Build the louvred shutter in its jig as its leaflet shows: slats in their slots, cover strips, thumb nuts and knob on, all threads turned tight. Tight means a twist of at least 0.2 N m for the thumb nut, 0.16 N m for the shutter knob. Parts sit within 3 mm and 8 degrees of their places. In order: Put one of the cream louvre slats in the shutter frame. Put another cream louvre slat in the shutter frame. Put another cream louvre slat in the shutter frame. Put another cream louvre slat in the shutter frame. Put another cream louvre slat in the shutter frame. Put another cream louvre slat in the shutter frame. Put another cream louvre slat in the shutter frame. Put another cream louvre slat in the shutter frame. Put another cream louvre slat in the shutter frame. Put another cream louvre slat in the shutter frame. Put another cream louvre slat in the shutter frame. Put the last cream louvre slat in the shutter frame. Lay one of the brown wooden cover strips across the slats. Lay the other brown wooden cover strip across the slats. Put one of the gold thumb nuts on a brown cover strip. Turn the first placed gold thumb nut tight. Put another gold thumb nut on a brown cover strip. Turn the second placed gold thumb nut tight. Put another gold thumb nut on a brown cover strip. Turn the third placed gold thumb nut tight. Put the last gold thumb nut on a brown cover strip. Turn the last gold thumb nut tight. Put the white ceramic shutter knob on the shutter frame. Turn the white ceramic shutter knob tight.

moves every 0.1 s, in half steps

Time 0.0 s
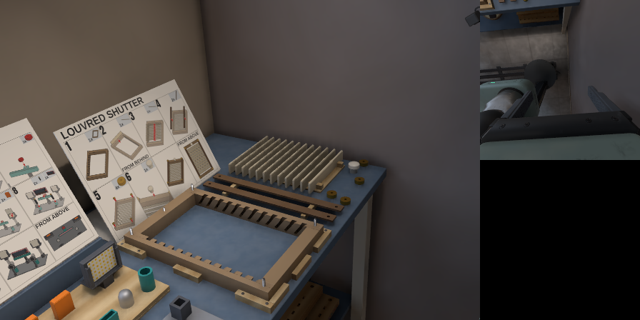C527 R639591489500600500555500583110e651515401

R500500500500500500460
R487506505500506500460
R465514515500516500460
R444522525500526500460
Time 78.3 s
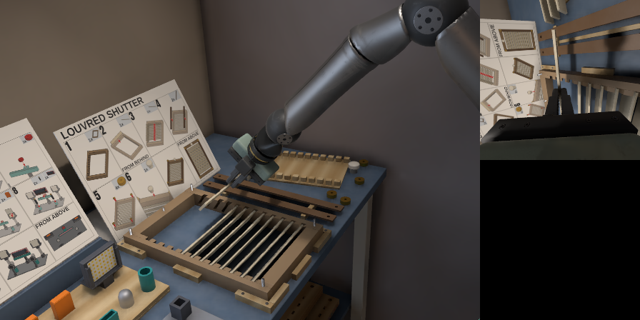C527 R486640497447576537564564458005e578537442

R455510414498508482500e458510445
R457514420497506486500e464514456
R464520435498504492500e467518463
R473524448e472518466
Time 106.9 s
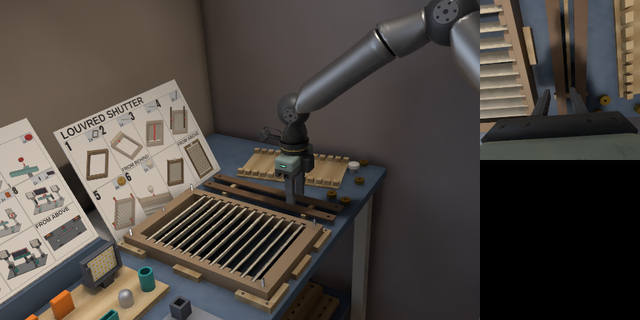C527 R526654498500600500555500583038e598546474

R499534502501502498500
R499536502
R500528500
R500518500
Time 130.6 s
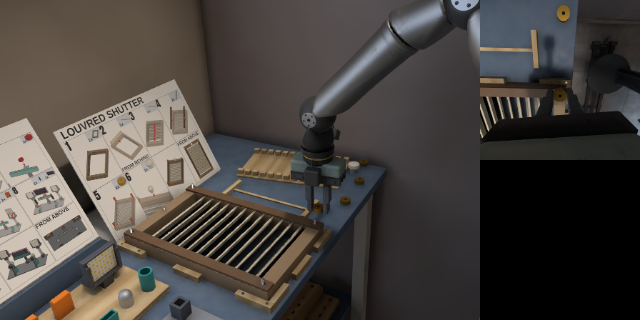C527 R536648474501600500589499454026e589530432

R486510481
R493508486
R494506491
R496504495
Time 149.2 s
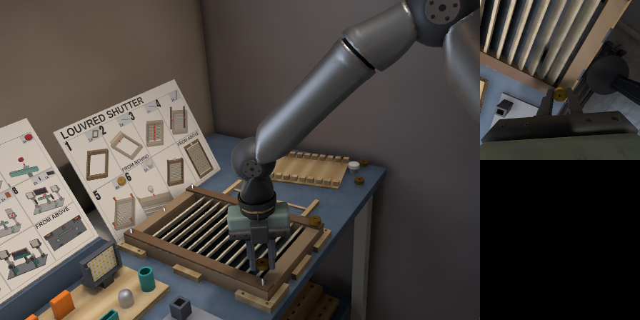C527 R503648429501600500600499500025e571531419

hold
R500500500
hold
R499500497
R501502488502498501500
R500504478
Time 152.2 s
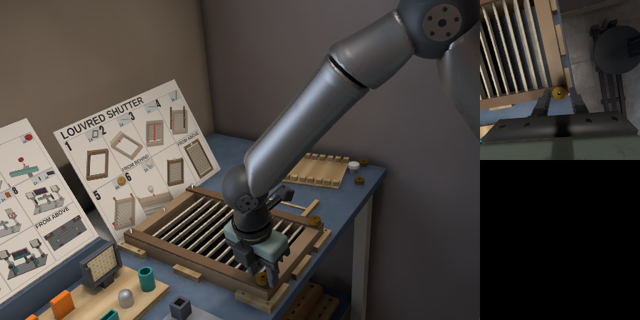C527 R504650424510597524576508435038e563530401

R509490494528498490500
R514494490518498495500
R517500490507500497500
R512504493
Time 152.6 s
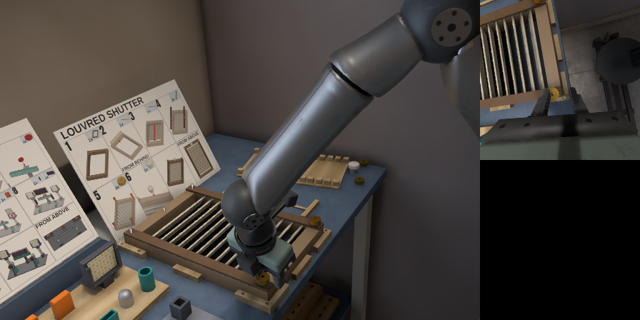C527 R507649422513593534576513437038e562530394

R502508497
R497508501
R495510504
hold
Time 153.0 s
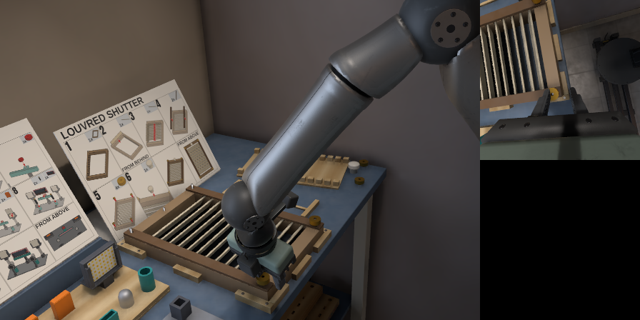C527 R506649422513593535576513437038e561530394

hold
hold
R495512511498498499500
R497512519498496499500
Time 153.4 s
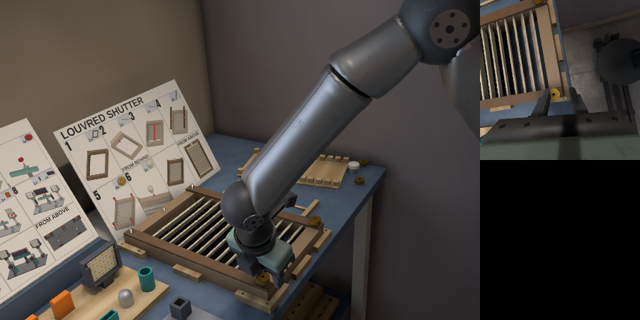C527 R506649423513593535577513438037e561530394

R511512520498496499500
R526512515498496499500
R532512500498496499500
R527512482
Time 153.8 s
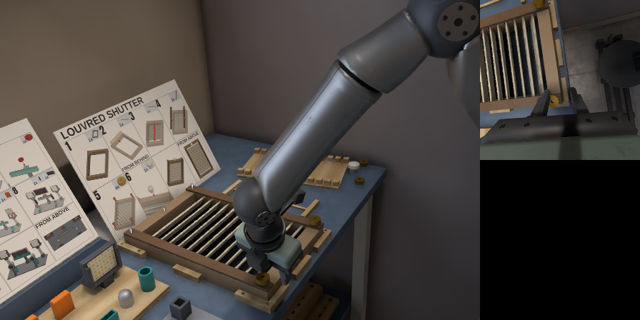C527 R510649424510593536579514440039e564528395

R509512472498498496500
R490512472498496496500
R477512484498494496500e480512508
R472512503
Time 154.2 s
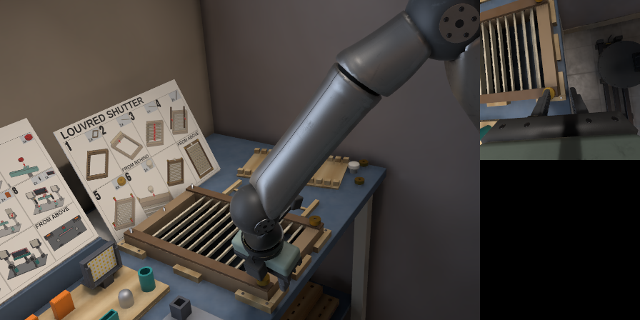C527 R507649421510593536580514442038e563529393

R482512519497496498500
R495512528
R514512526498496499500
R529512517498496499500
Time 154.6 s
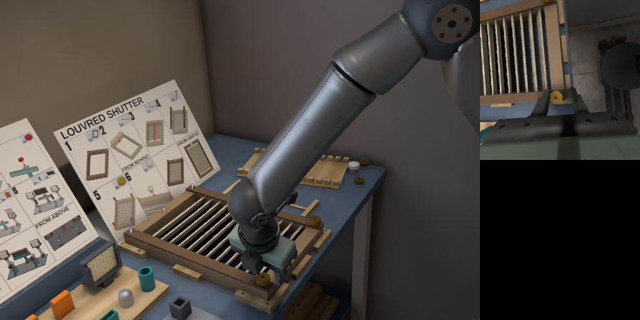C527 R507650425508593536582514445039e562529395

R534512499498496496500
R527512482498496496500
R507512471498496496500
R490512472498496496500
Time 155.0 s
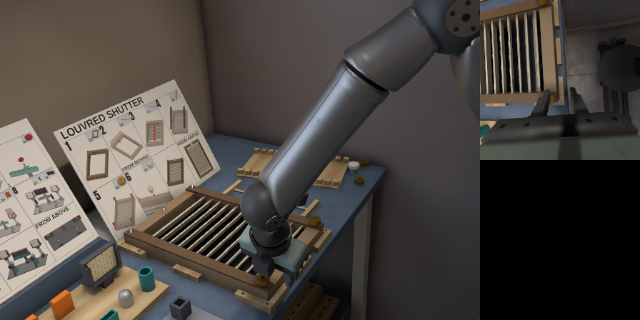C527 R510650422508593537583514447038e565527394

R476512486498496496500
R472512503497496498500
R480512518497494498500
R495512528
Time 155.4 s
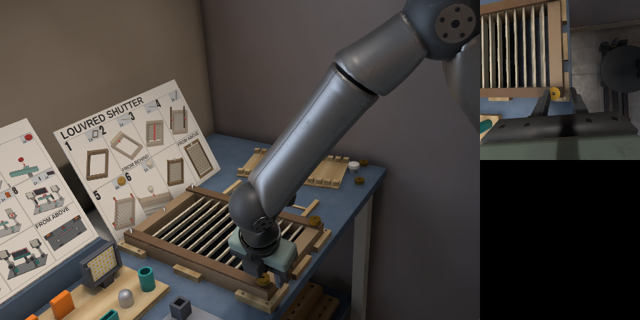C527 R506650423507593537585513449038e563529394

R515512525498496499500
R528512516498496499500
R533512498499496497500
R525512481498496496500
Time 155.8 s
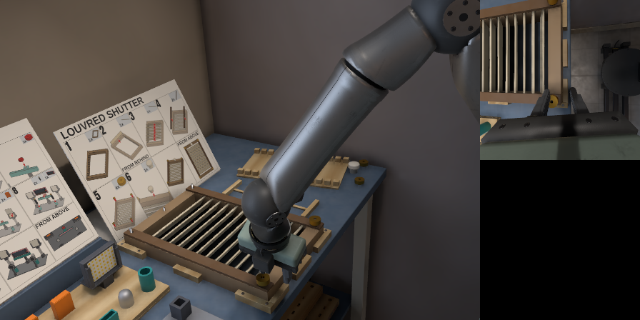C527 R510650425505593537587515452039e565527395

R509512472498496496500
R492512473
R476510486498496496500
R470512501
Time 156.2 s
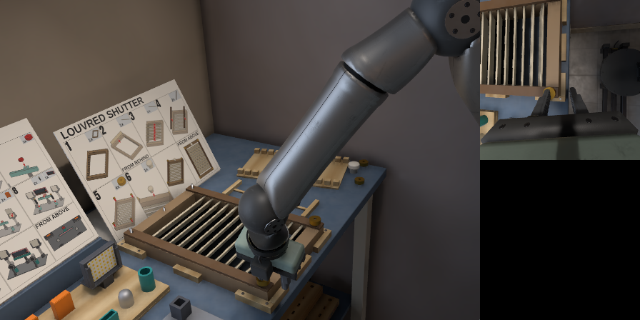C527 R507650422505593537588514454038e564528393

R482512519497496498500
R495512528498494499500
R514512526498496499500
R529512517498496499500
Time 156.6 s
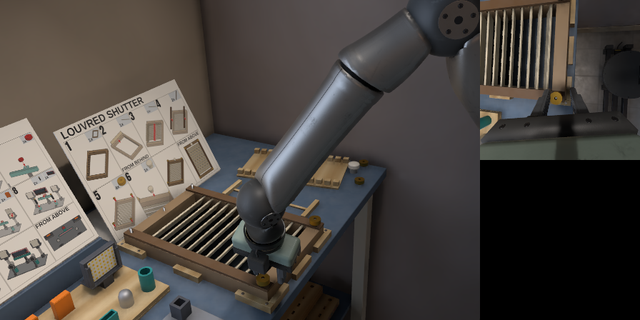C527 R507650426503593537589514457039e564528395

R533512498
R526512479498496496500
R507512471
R491512474498496496500e488510504
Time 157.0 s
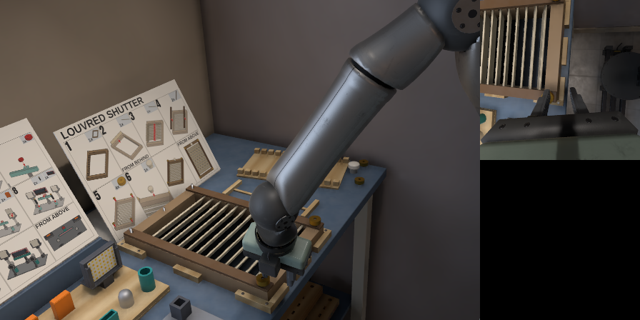C527 R510650423502593537590514459038e567526394

R481512489498496496500
R478512504498496496500
R483512508
hold
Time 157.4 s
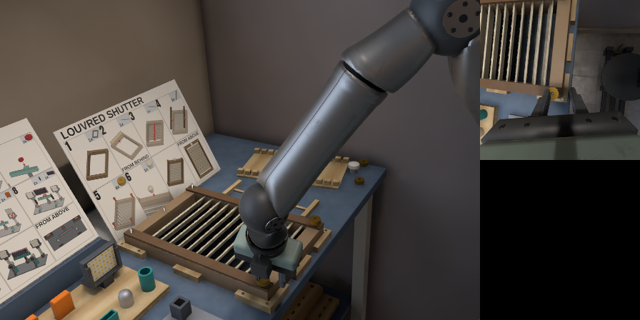C527 R507650423502593537591513461038e565528395

hold
hold
R495512514
R496512524
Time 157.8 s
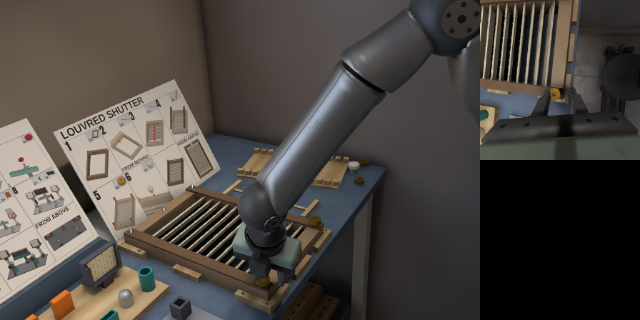C527 R506650424502593537591513461038e565528395

R510512524
R526512515
R533512498
R527512482
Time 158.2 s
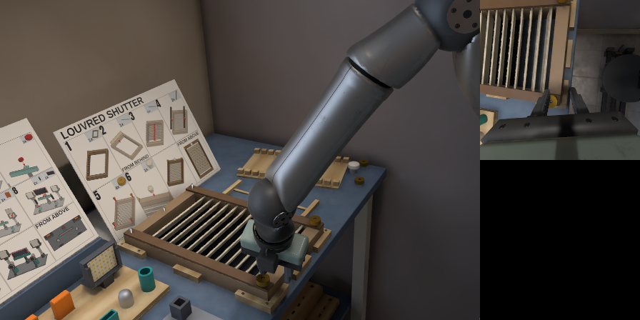C527 R510650425501593537591514461039e567527396

R509512472
R492512473
R477512484
R473512501
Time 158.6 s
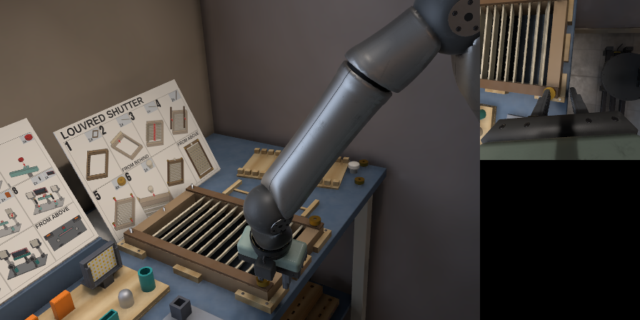C527 R507650422502593538591514461038e565527394

R480512518497498498500
R495512528
R513512528
R528512519
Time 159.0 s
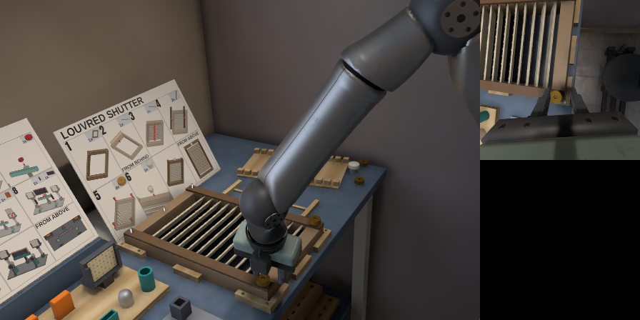C527 R507650426501593537591514462039e565528396

R533512501
R528510487498502496500
R515504486486502495500
R500498493472502498500
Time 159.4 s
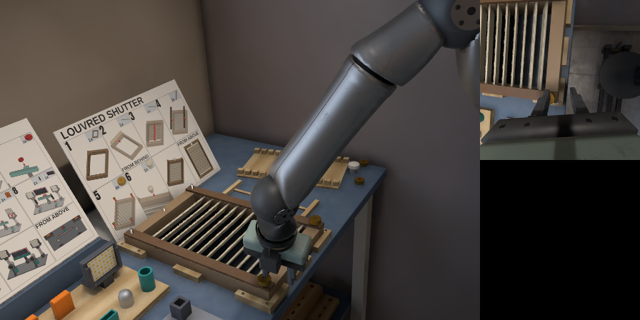C527 R511650424502595530591511460038e568526396

R486496500467502499500
R476498500466502501500
R467502499467502502500
R464504502470502501500
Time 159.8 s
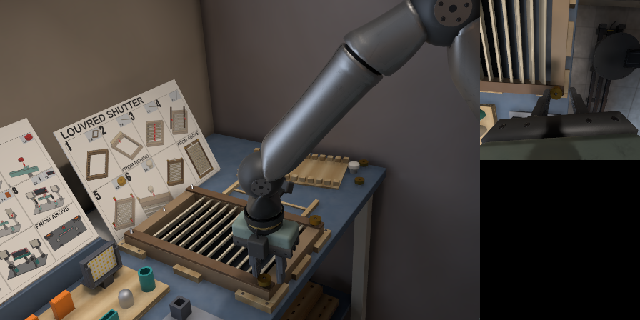C527 R505650424501600506590502457038e569528407

R477510501480502501500
R493514500
R498514499499500502500
R499514502
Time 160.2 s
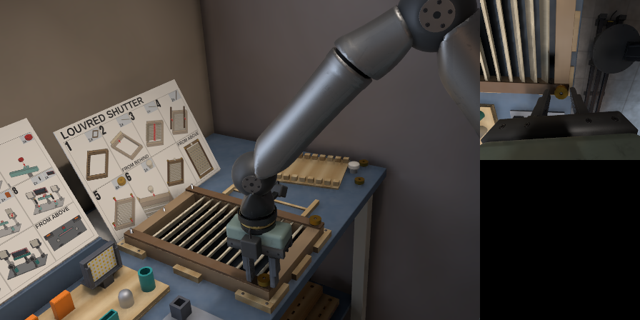C527 R503653424501600500590499457038e567531412

R502510501
hold
R500500500
R500500500500500500462
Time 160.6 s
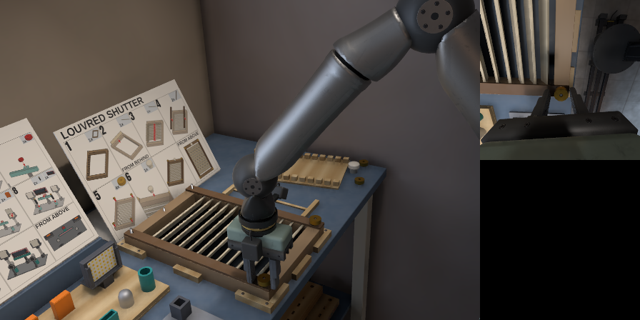C527 R503654424501600500590499457038e566532413

R500500500
hold
hold
R499500502500504500500
R499500502500524500500e500500500
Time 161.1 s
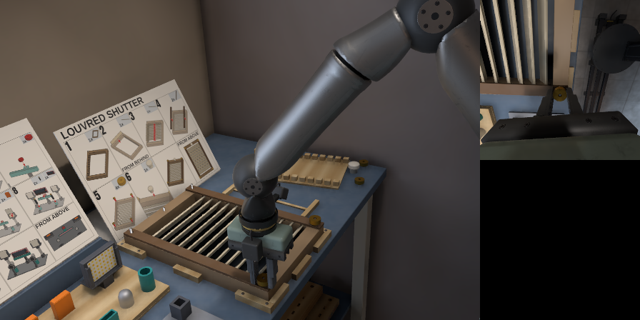C527 R503654424501600500590499456025e566532413

R499500502500546500500
R499500502500556500500
R499500502500554500500
R499500502500534500500
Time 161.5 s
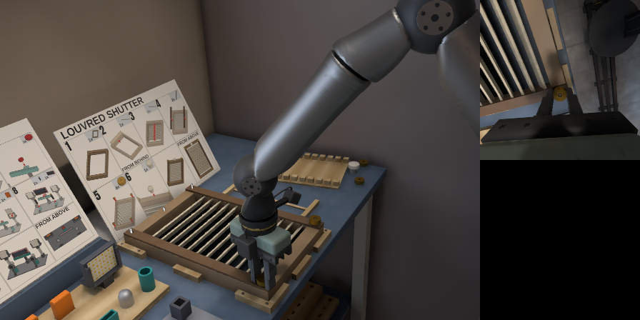C527 R503654424501600500568499427025e565531410

R499500502500514500500
hold
hold
R500500500500504500513
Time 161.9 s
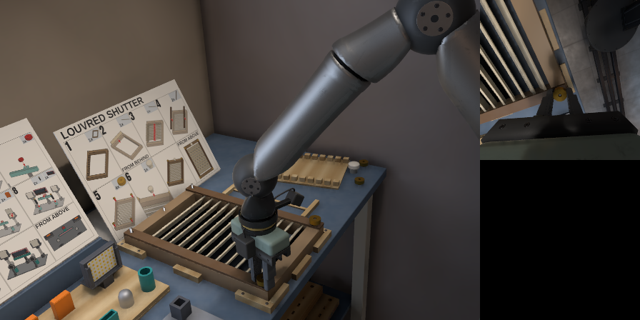C527 R503654424500600500564499423025e565531410

hold
hold
R500500500
R500498500
R502478504501498498500
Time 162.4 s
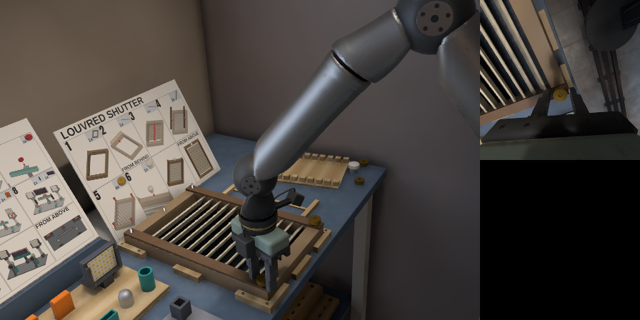C527 R503653424500600500563499423038e565531410

R504454508504496498500
R524458536506494495500
R544476571506492492500
R555492593507490490500
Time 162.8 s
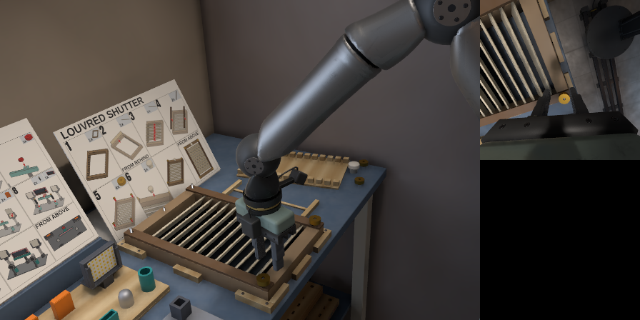C527 R508646433504600503567500425038e571528409

R560498596508490491500e521498529
R560502596508490491500
R559502598507490493500
R557502597507490493500
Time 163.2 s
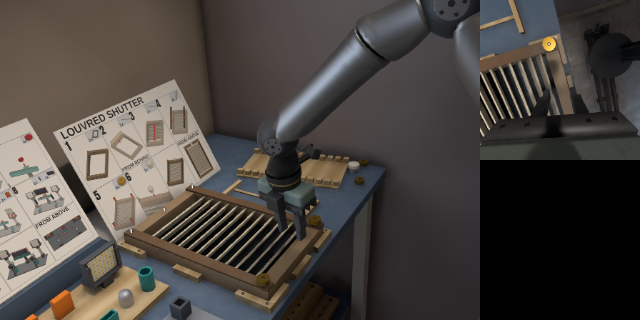C527 R521646454510599509572499431038e575528415

R559502598510490492500
R557502597510490492500
R559502595510492492500
R560502596510492492500e515510535
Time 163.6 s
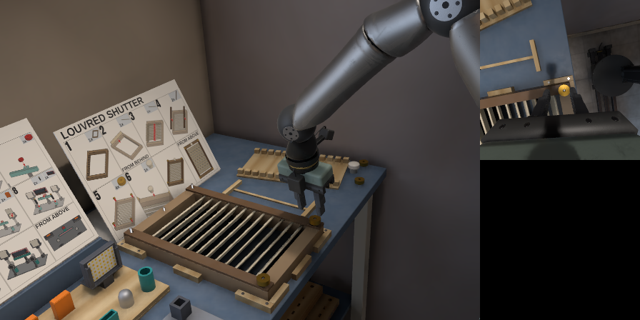C527 R535646476515597517577500436038e577529421

R559502595509490494500
R557502597509490494500
R557500597510490492500
R557500597510490492500
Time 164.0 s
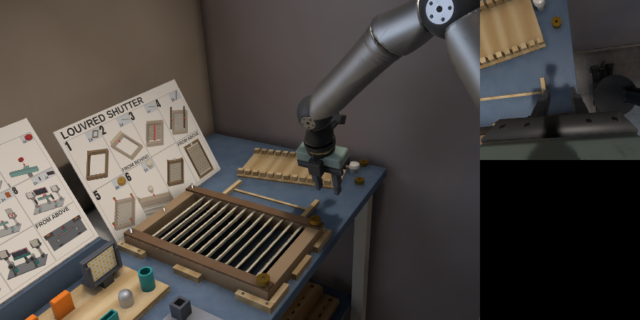C527 R548646497518595525582499442038e580532429

R557500597511490495500
R557502597511490495500
R557502597509490494500
R557502597510490492500e518524544
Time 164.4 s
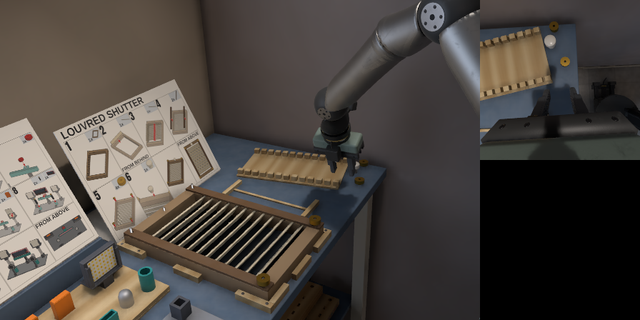C527 R561647519520592532586499449038e583536437

R557500597512490493500
R557500597512490496500
R557502597511492495500
R551510588509492497500
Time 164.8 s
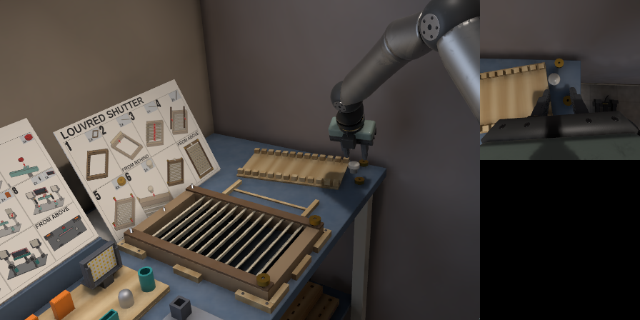C527 R574647540522589541589499455038e587543447

R545520576509492497500
R536528558
R525534541
R511524522
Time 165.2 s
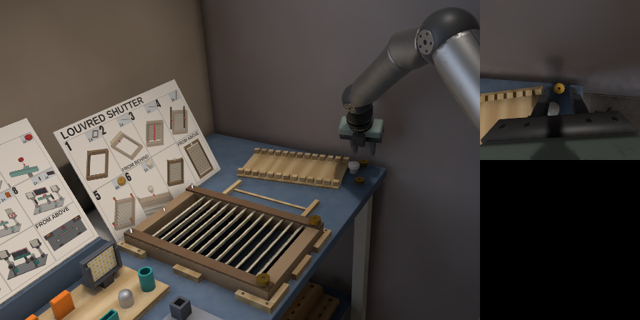C527 R582653554521587545591499458038e590551455

R504510508
hold
hold
R498510503500498500500
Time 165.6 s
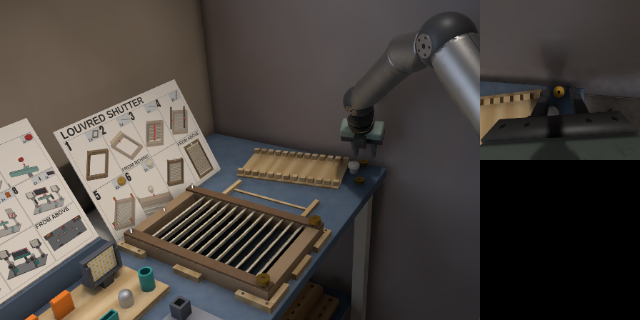C527 R582654555521587545591500458038e590552456

R497522508
R497528508500498500500
R499528504
R502528501
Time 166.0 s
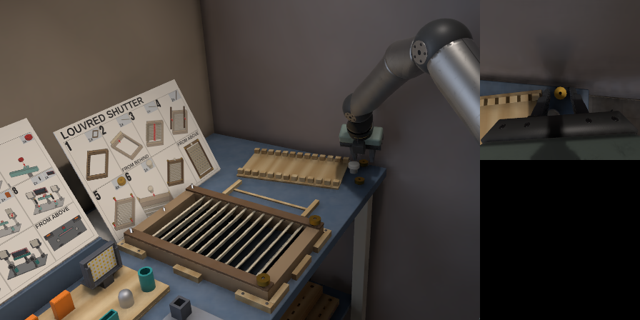C527 R582660556521587546591499459038e589555459

R500522500
R500512500
R500504500
hold
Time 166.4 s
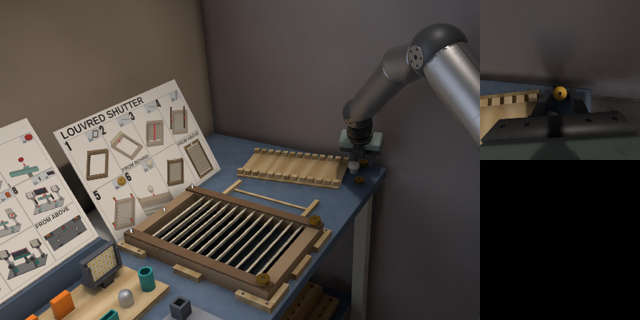C527 R582663556521587546591500459038e588557460

R500500500500500500462
hold
hold
hold
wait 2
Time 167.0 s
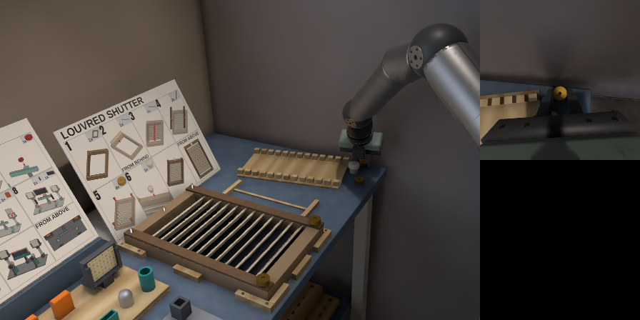C527 R582663556521587546591499459025e588557460

R500478500
R498452499e518474488
R486428495
R470422494
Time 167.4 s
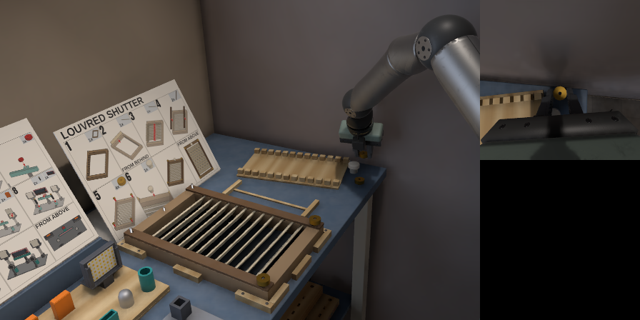C527 R581653556521586546591500459025e591552457

R437444486
R413474479
R399490478500494500500
R398496476500486500500
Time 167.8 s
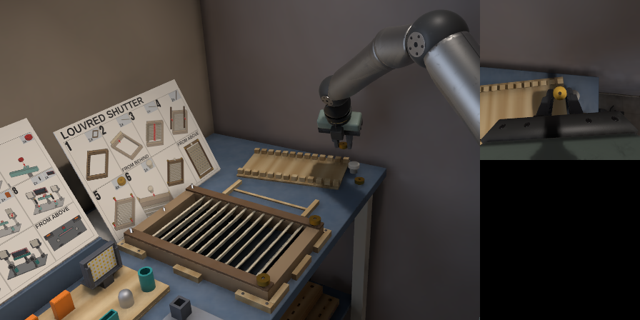C527 R564645552520587546592500461025e584550453

R395498480500470500500
R393500480500452500500
R394500479500444500500e504500501
R392498477500444500500
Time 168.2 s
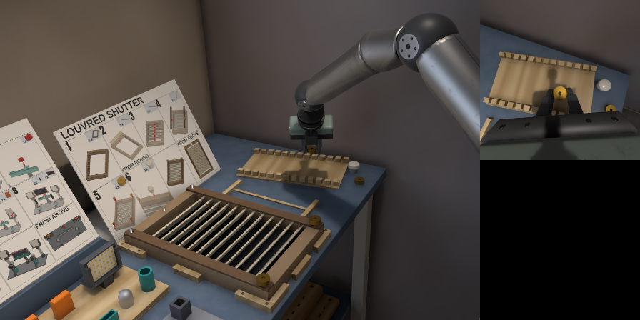C527 R540645547505587550600499492025e580551451

R392498477499444502500
R391498475499444502500
R393498476500444500500
R391498475500444500500
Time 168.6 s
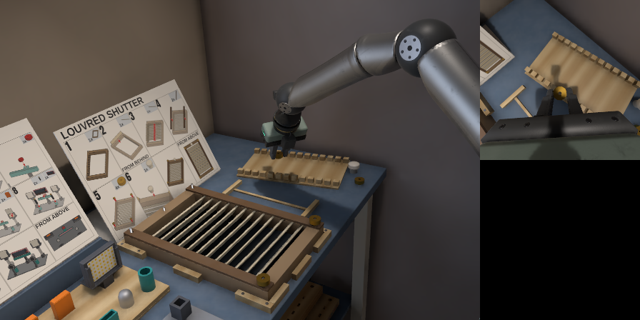C527 R516645542484587547594499534024e580554454

R393500473499444502500
R394500474501444503500
R394498474502444501500
R392498470500444500500
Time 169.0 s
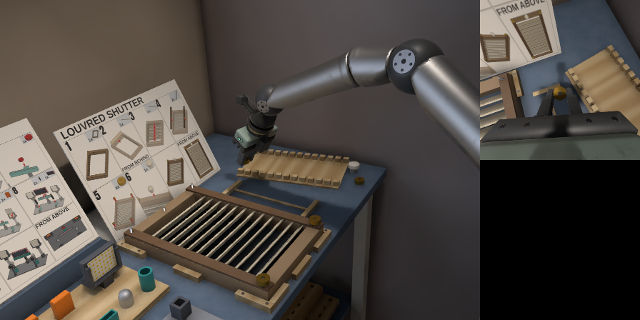C527 R492644536466587536571499571024e578565460

R392498470500444500500
R398500472500446500500
R413502472499452502500
R428504475501458503500
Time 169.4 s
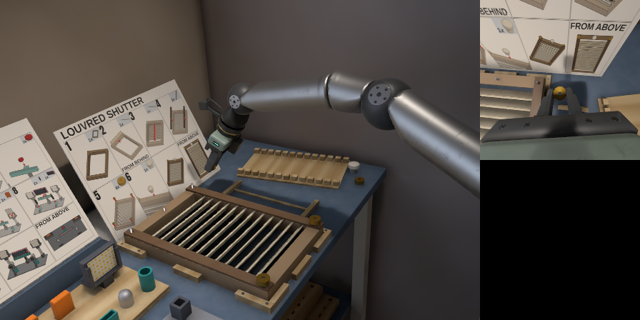C527 R470644530455587518537500593024e566584462

R445506477502470501500
R462516477500484500500
R477514480
R491508489502500501500
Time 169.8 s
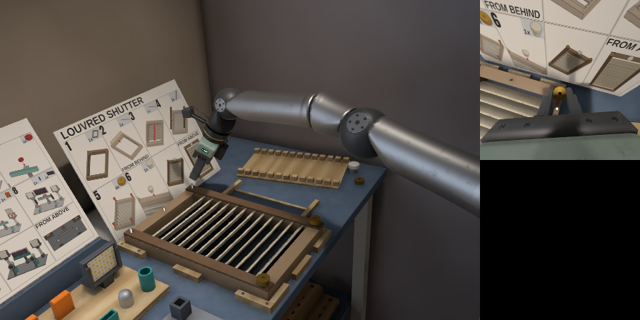C527 R461647525452587511523500597024e557594458

R496502495
hold
hold
hold
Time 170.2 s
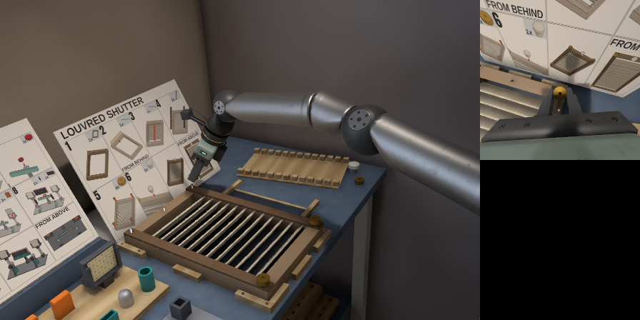C527 R461647524452587512523499597024e558593459

R495502494
R489502488498498499500
R490504486
R494506491500500500500
